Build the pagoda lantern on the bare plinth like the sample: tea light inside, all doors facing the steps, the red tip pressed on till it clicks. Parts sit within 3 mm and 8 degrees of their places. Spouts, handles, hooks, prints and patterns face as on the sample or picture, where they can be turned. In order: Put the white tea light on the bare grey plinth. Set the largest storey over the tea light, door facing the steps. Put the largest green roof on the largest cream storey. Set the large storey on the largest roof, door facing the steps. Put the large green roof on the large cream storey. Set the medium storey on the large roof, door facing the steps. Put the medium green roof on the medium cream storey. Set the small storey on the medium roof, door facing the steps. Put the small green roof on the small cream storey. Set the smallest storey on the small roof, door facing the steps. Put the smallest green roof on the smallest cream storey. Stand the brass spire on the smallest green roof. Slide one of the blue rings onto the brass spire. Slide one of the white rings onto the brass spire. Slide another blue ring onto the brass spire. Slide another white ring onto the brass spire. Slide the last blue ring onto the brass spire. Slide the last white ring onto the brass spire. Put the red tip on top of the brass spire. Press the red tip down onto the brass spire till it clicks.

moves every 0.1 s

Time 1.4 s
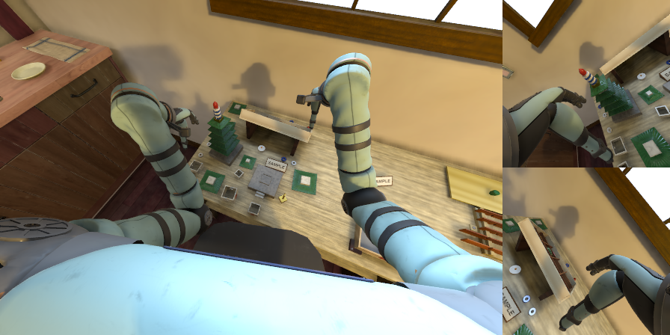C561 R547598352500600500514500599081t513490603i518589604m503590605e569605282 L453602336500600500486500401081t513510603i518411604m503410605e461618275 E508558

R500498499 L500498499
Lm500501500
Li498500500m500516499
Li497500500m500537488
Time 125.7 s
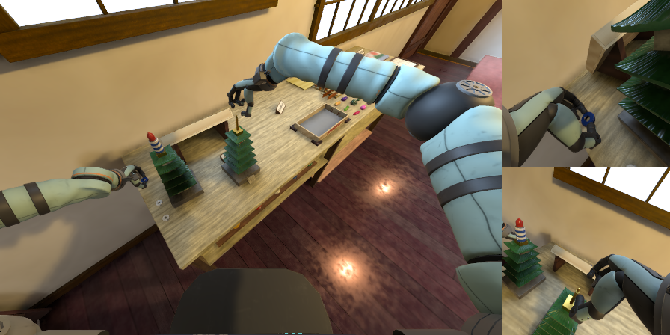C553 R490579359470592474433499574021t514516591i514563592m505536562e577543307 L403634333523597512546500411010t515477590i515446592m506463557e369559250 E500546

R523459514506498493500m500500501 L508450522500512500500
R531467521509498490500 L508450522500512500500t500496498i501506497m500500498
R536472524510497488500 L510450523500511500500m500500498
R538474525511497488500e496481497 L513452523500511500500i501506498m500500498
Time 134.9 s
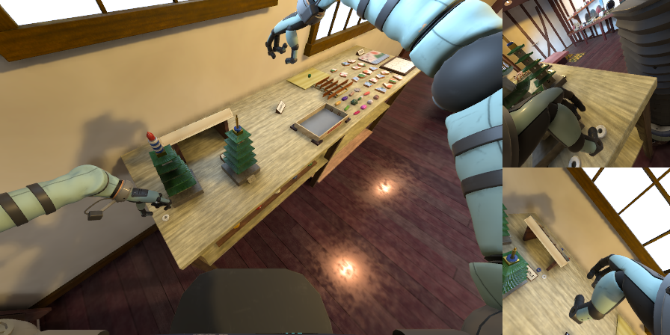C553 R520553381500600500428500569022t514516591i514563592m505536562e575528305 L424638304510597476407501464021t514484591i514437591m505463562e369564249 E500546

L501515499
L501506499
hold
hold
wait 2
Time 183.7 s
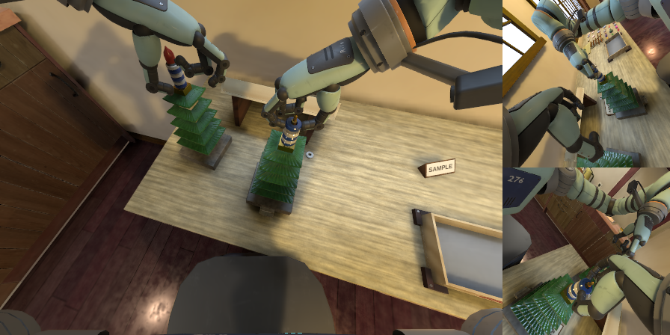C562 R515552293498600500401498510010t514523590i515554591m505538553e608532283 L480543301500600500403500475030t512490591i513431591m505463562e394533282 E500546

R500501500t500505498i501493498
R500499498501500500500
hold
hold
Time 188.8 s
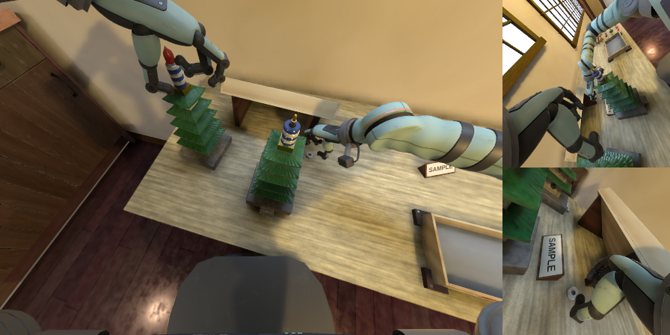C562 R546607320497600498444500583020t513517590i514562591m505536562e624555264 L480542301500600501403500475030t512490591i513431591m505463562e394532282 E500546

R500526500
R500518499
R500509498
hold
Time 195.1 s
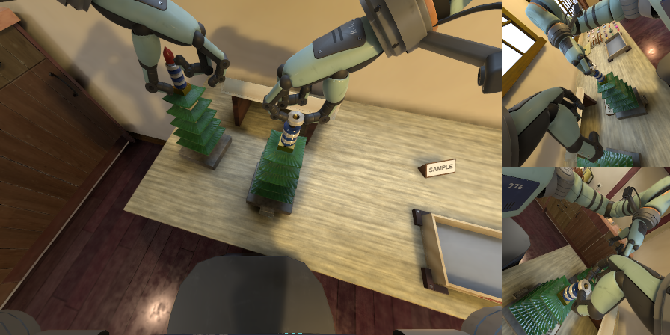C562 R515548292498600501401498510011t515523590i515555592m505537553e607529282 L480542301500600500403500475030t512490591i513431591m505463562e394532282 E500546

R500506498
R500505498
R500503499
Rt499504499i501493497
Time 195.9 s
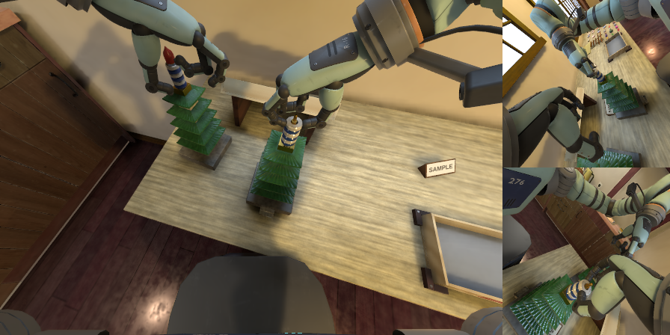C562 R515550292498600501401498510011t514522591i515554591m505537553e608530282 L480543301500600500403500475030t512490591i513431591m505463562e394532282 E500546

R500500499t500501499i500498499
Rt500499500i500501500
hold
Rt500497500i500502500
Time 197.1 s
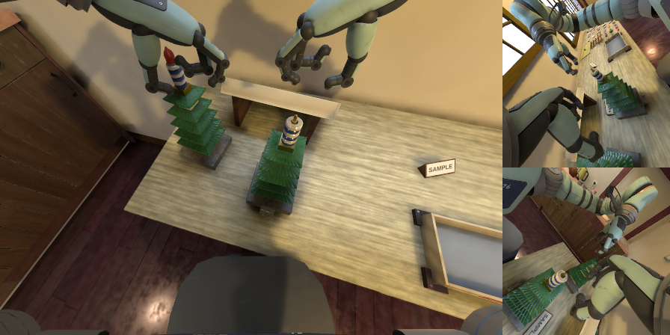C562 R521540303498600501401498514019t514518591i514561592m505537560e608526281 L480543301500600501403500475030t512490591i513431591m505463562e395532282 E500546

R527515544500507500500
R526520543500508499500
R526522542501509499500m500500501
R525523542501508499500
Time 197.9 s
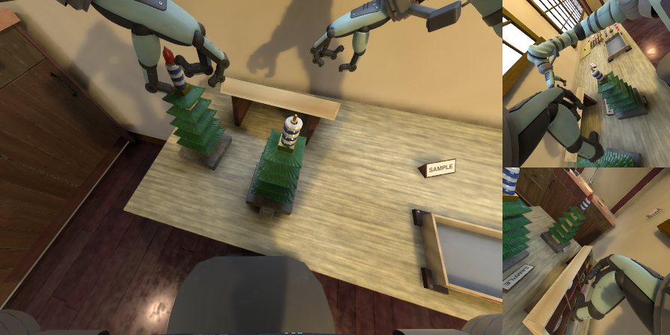C562 R544559341499600500407499537018t514518591i514561592m505536562e611539281 L480542301500600501403500475030t512490591i513431591m505463562e394532282 E500546

R525522542501509499500
R525523542501509499500
R525524542501508499500
R524525541501508499500
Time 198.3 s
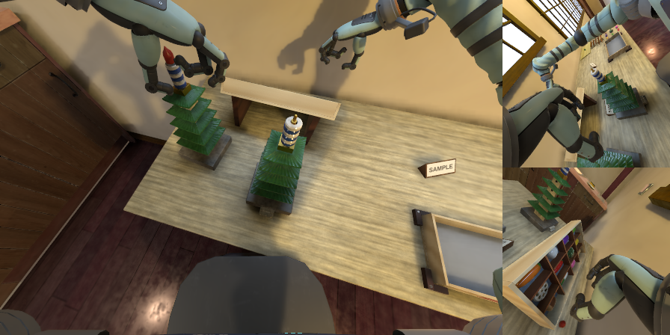C562 R555570360499600499412500548018t514518591i514561592m505536562e606545286 L480542301500600501403500475030t512490591i513431591m505463562e394532282 E500546

R522530538501508499500
R519535533501508499500
R514539524501507499500
R509540516501505499500
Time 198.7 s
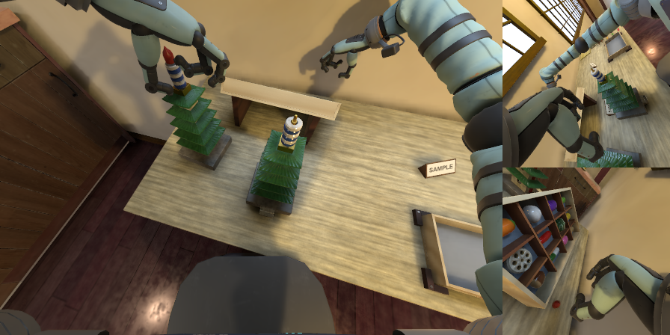C562 R562586373499600499418500557018t514518591i514561592m505536562e598551291 L480542301500600501403500475030t512490591i513431591m506463562e394532282 E500546

R505531508501503499500
R501519502
R499508499
R499502498
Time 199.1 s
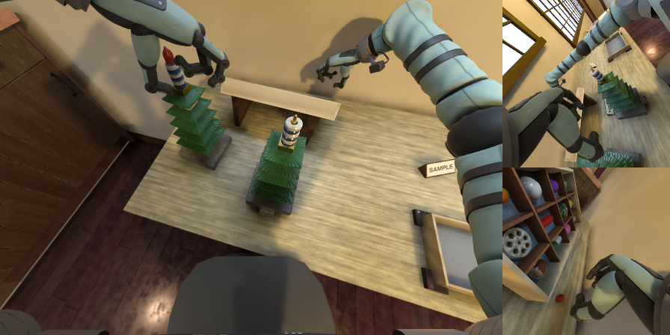C562 R563594375500600500419500558018t514518591i514561592m505536562e596556291 L480542301500600501403500475030t512490591i513431591m505463562e394532282 E500546

hold
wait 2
Rt500499503i500502504m500500503
Rt501492510i500511511m499503517
Rt502481513i501521513m498520535
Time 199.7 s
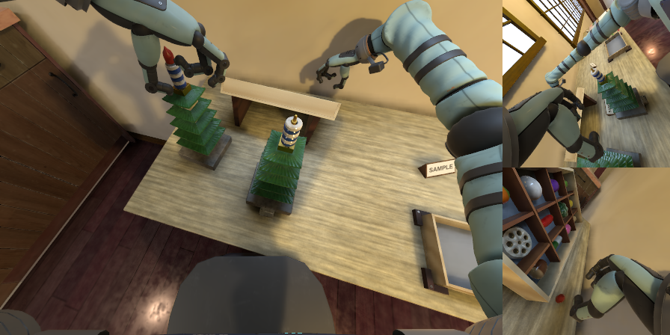C562 R563594375500600500419500558022t514516594i513564596m505536567e596556291 L480542301500600500403500475030t512490591i513431591m505463562e394532282 E500546

Rt500475510i504523509m498540538
Rt499480504i504514503m499550526
Rt498489500m500533510
Rt499495499i501503499m500519501
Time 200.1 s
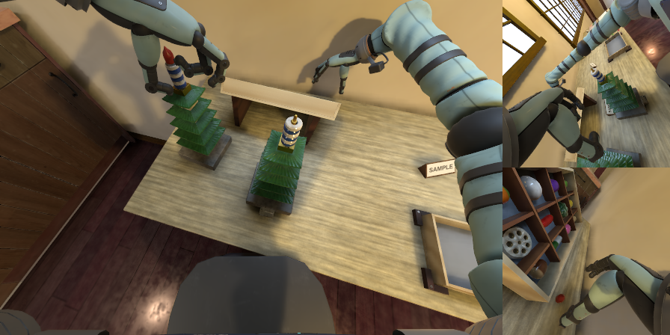C562 R563594375500600500419500558081t513491604i517587605m503584606e596556291 L480542301500600500403500475030t512490591i513431591m505463562e394532282 E500546

Rt499498499m500508499
Rt499502500i501498500m500498499
Rt500508501i501493500m500490500
Rt500513501i500490500m500488500
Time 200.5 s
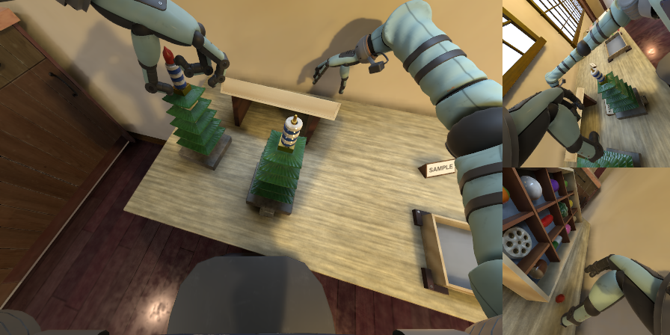C562 R563594375500600500419500558074t513495604i518581606m503581605e596556291 L480542301500600500403500475030t512490591i513431591m505463562e394532282 E500546

Rt500514500m500487500
Rt500512500i500492499m500495500
Rt500505500i500497500m500495500
Rt500503500i500496500m500497500
Rt500505500i500499500m500498500
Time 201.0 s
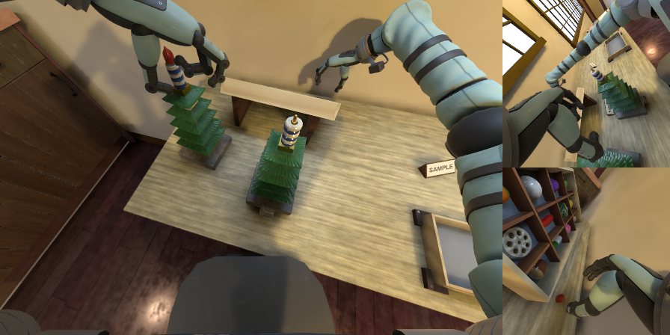C562 R563594375500600500419500558051t513508604i518572606m503571605e596556291 L480542301500600500403500475030t512490591i513431591m505463562e394532282 E500546

Rt500502500m500499500
Rt500502500i500499500m500499500
Rt500499500i500498500
hold
Ri500499500
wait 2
R500510498t500505500i500495500m500495500
R500522498i500490500m500489500
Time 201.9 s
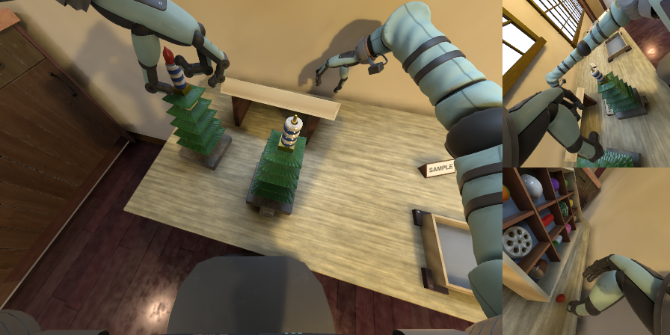C562 R563595375500600500419500558048t513509604i517570605m503570605e596557291 L480542301500600500403500475030t512490591i513431591m505463562e394532282 E500546

R500531499i500495500m500493500
R500534499t500504500i500495500m500495500
R500527498t500504500i500497500m500497500
R499516498
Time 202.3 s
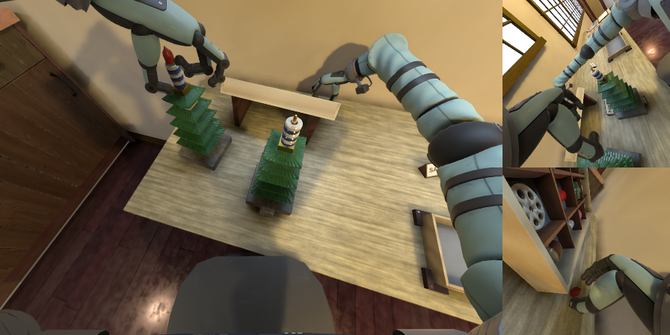C562 R563610375500600500419500558034t513515604i517562606m503561605e594564291 L480542301500600500403500475030t512490591i513431591m505463562e394532282 E500546

R500506498t499500500i500499500m500499500
R500500498t500504499i500496499m500498499
Rt500502500i500499500m499500500
Ri500498500m500499500
Rt500505500i500497500m500498500
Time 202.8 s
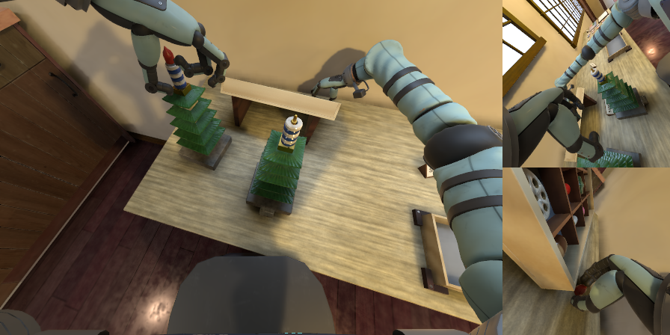C562 R563612375500600500419500558028t513518604i517559605m503559605e593565291 L480542301500600501403500475030t512490591i513431591m505463562e394532282 E500546

Rt500501500i500501500m500501500
R499497498m500501500
Rt500498500
hold
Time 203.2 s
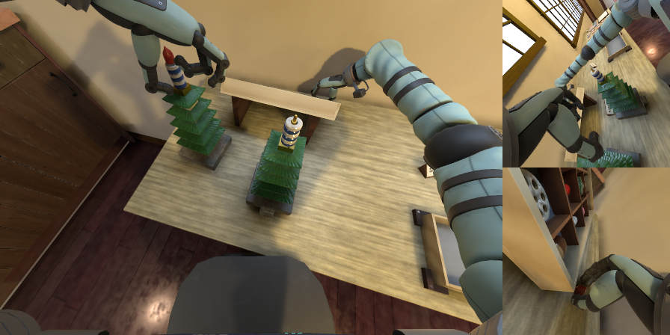C562 R563612375500600500419500558028t513519604i517559605m503560605e594565291 L480542301500600500403500475030t512490591i513431591m505463562e394532282 E500546

hold
Rt500505500i500494500m500495500
R499499498t500511500i500489500m500489500
Rt500503500i500498500m500499500
R500499498t500507498i500496498m500498499
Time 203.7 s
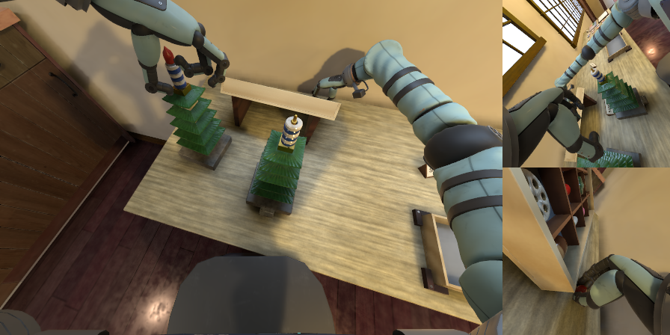C562 R563612375500600500419500558014t513526604i517552606m503553605e594565291 L480542301500600500403500475030t512490591i513431591m505463562e394532282 E500546

R500499498t500502500i500496500m500497500
Ri500496500m500496500
Rt500499501i500499501m500496501
Ri500499500m501500500
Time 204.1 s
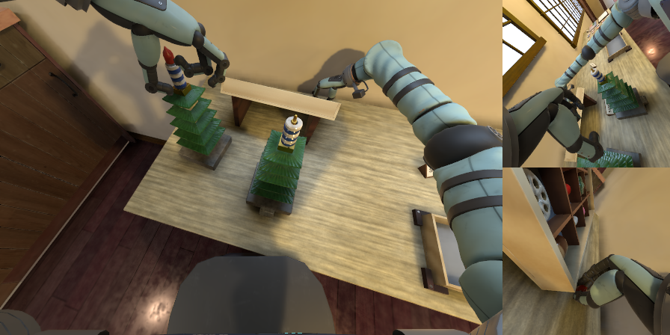C562 R563612375500600500419500558012t513526604i517550605m503552605e594565291 L480542301500600501403500475030t512490591i513431591m505463562e394532282 E500546

Rt500505498i500497499m500500499
Rt501510497i500494498m500499499
R500499499m500498499
Ri500494498m500496499
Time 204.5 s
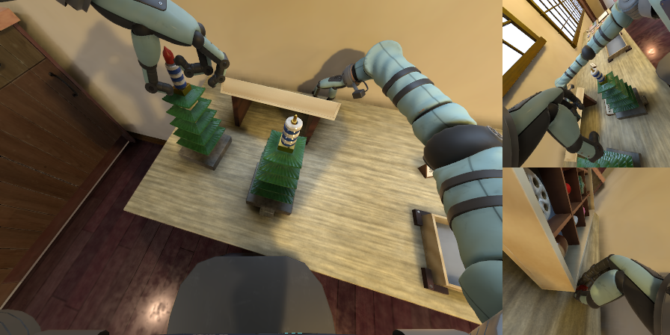C562 R563612375500600500419500558010t513528604i518549605m503552605e593565291 L480542301500600500403500475030t512490591i513431591m505463562e394532282 E500546

R500499498
hold
hold
R499490498
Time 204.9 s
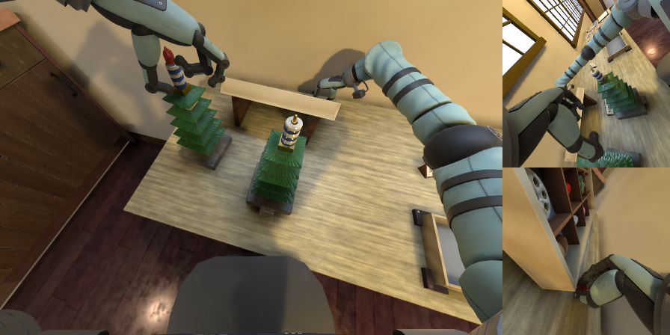C562 R563612375500600500419500558009t513528604i518549605m503551605e593565291 L480542301500600501403500475030t512490591i513431591m505463562e394532282 E500546

R499479497e502488502
R498465494500499500500t500509497i499494498
R495454490500497500500
R491450483500495501500
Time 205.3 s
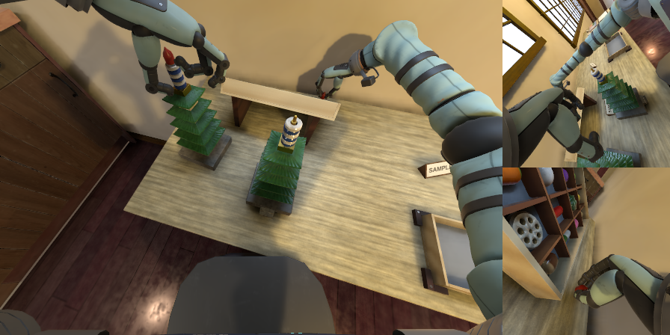C562 R562599373500600500418500557009t513528604i518549605m503551605e597558290 L480543301500600500403500475030t512490591i513431591m505463562e394532282 E500546

R487451477500494500500m501496498
R484454472500493500500
R482457469500493500500
R481458467499493501500
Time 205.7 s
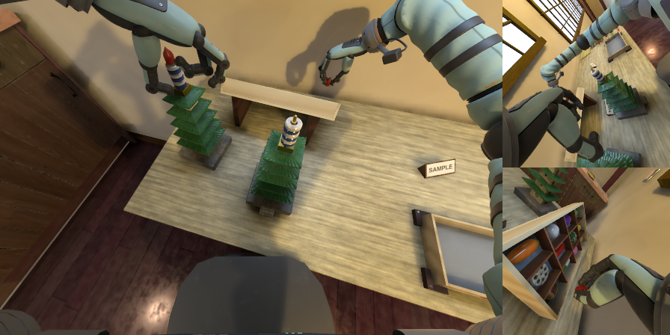C562 R556580362501600501413500548009t513528604i518548605m504551605e605550286 L480543301500600500403500475030t512490591i513431591m505463562e394532282 E500546

R480459465499493501500
R480460465499493500500
R480460465499492500500
R479461464499492501500e503479496
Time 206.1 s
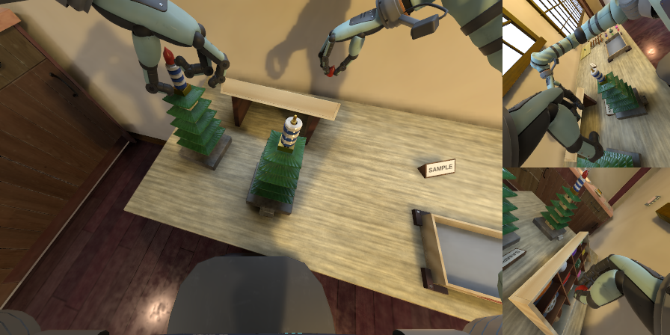C562 R547562347501600501408501539009t513528604i518548605m504551605e609542283 L480543301500600500403500475030t512490591i513431591m505463562e394532282 E500546

R479462463499493501500
R478464461499493501500
R476467459500492500500
R475470458500492500500
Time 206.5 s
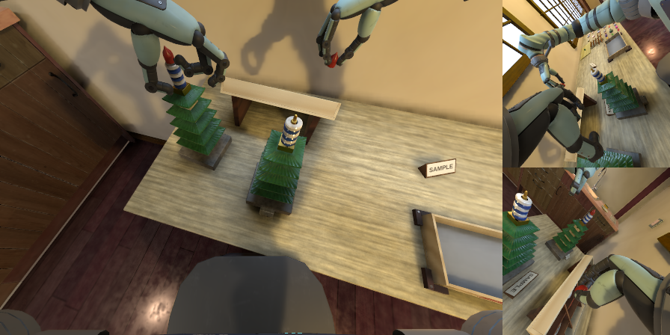C562 R539549332501600501405500530009t513528604i518548605m504551605e610533281 L480542301500600500403500475030t512490591i513431591m505463562e394532282 E500546

R475473457499493501500t501510497i500495498
R474475456499493501500
R474478455499492501500
R473480454499492500500
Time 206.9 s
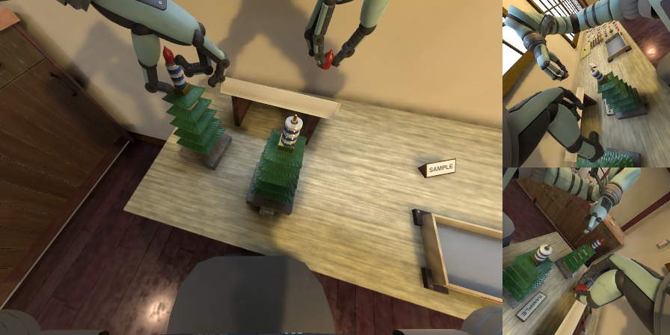C562 R527537311500600501402500518009t513528604i518548605m504551605e608526280 L480542301500600500403500475030t512490591i513431591m505463562e394532282 E500546

R473483454499493500500
R475493457499495501500
R479503463499497501500
R487508477500498501500
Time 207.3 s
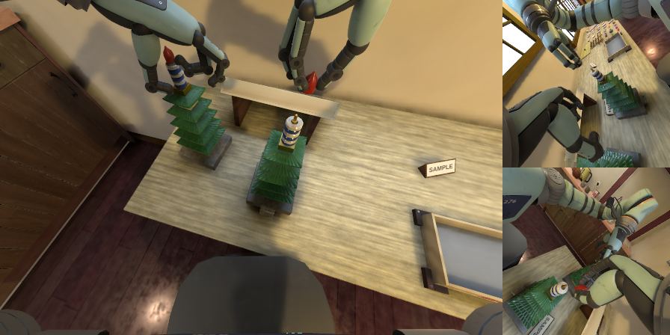C562 R517535294501600501401501511009t513528604i518548605m504551605e605521282 L480542301500600500403500475030t512490591i513431591m505463562e394532282 E500546

R495510490
R499507497
hold
hold
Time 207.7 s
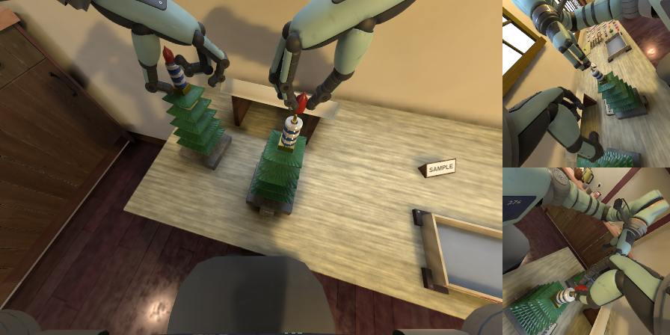C562 R516538291500600501401500510009t513528604i518548605m504551605e605523282 L480542301500600500403500475030t512490591i513431591m505463562e394532282 E500546

hold
R499499499
R500500499
R500500499
hold
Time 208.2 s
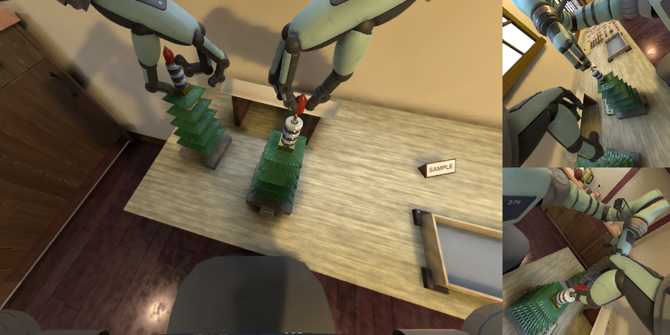C562 R515538291500600500400500510009t513528604i518548605m504551605e605523282 L480542301500600500403500475030t512490591i513431591m505463562e394532282 E500546

R500499499
hold
R500499499500500499500
R500499499501500498500t502510497
R500500498502500496500
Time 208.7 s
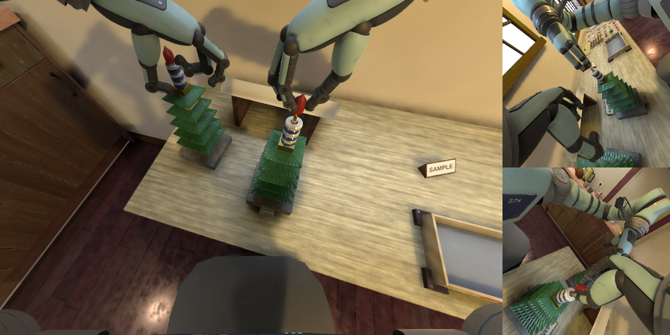C562 R515539291502600501401502510009t514528604i518548605m504551605e605522282 L480542301500600500403500475030t512490591i513431591m505463562e394532282 E500546

R499501498502500495500
R499501499502500495500
R499502499
R500505498
